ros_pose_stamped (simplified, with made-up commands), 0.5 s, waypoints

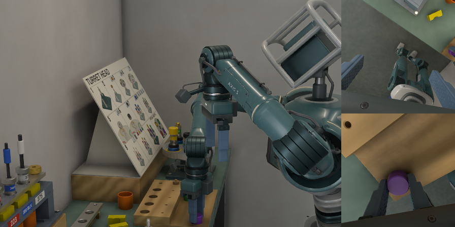R 361 68 1010, 0 0 -100, -34 -94 0, 33. L 279 320 1294, -1 0 -100, 34 -94 0, 110. Base. Camera 152 1551 1670, 18 -96 -23, -98 -18 -1
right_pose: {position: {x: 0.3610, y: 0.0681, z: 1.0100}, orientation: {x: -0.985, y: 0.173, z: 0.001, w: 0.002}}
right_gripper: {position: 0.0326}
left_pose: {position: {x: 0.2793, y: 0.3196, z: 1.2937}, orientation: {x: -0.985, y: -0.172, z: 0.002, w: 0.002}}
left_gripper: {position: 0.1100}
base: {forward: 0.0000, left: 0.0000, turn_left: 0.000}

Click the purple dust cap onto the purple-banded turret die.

right_pose: {position: {x: 0.3648, y: 0.0311, z: 1.0496}, orientation: {x: -0.985, y: 0.173, z: 0.001, w: 0.002}}
right_gripper: {position: 0.0244}
base: {forward: 0.0001, left: 0.0000, turn_left: 0.000}
